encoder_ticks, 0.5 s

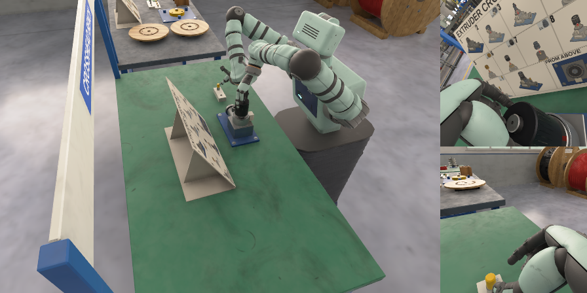R joints 131 64 -121 134 -138 139 3, 405 -320 85, 50 -50 -71, -71 -70 0, 16, tips 12 19 104, 13 60 106, 5 36 62. L joints 147 32 -96 105 -112 116 -82, 424 -17 176, -1 -1 -100, -73 -68 1, 41, tips 13 -2 105, 13 -76 106, 5 -36 62. Torso joints 153. Base. Camera 799 833 849, -22 -67 -71, -95 30 1
3537,2776,666,3572,474,3628,2081,16,12,19,104,13,60,106,5,36,62,3725,2410,951,3245,769,3370,1119,41,13,-2,105,13,-76,106,5,-36,62,153,0,0,2048

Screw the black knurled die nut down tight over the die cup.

3532,2773,668,3570,473,3627,2083,16,12,19,104,13,59,106,5,36,62,3683,2283,866,2924,916,3692,1422,41,13,-3,105,13,-77,105,5,-36,62,154,0,0,2048
